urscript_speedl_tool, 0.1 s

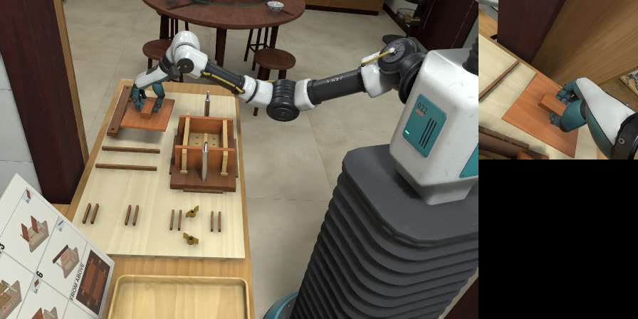R -204 656 1016, 0 100 0, -100 0 -1, 25, tips 16 28 123, 20 68 125, 4 68 125, -13 68 121, -27 67 109. Base. Camera 777, 7 63 77, 99 -10 0

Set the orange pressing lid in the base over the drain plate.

speedl(in_tool([0.170, -0.118, -0.053, 0.00, 0.00, 0.00]), a=5)
rq_move(227)
set_thumb([0.000, 0.000, 0.000])
set_index([0.000, 0.000, 0.000])
set_middle([0.000, 0.000, 0.000])
set_ring([0.000, 0.000, 0.000])
set_little([0.000, 0.000, 0.000])
set_base([0.000, 0.000, 0.00])
